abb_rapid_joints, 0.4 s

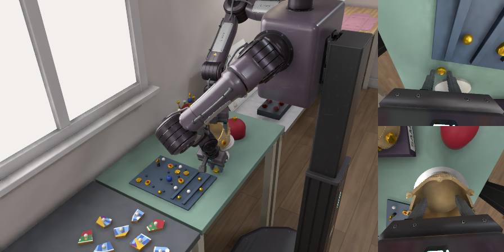R joints 93 2 -128 101 -52 -4 75, 352 7 120, 0 0 -100, -93 -38 0, 70. L joints 42 49 -98 105 -30 -22 38, 298 87 16, 4 -40 -92, 100 9 0, 29. Torso joints 857. Base. Camera -296 1084 966, 49 -68 -54, -83 -56 -5
T_ROB_R: MoveAbsJ [92.8,1.6,-128.1,100.6,-52.1,-4.0,74.7], vmax, fine, tool0;
T_ROB_R: g_MoveTo 70.2;
T_ROB_L: MoveAbsJ [42.1,49.4,-97.9,104.6,-30.3,-21.8,37.8], vmax, fine, tool0;
T_ROB_L: g_MoveTo 29.4;
Set_torso [857.5];
Set_base [0.0,0.0,0.0];

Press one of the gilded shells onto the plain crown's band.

T_ROB_L: MoveAbsJ [42.0,49.4,-97.8,104.7,-30.2,-21.9,38.2], vmax, fine, tool0;
T_ROB_L: g_MoveTo 26.4;
Set_base [0.1,0.0,0.0];
